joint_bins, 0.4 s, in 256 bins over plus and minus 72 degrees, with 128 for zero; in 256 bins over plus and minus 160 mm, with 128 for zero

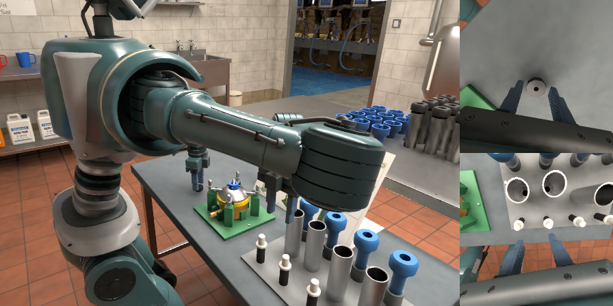R joints 85 77 -101 136 -103 80 50, 300 -280 184, 0 0 -100, 17 -99 0, 44. L joints 67 50 -110 114 58 -64 26, 334 202 23, 0 0 -100, 75 66 0, 46. Torso joints 434. Base. Camera -132 -722 601, 50 76 -40, 84 -55 1

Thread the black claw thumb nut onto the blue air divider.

128 128 128 128 128 128 128 102 126 127 128 126 126 129 130 13 128 128 128 128
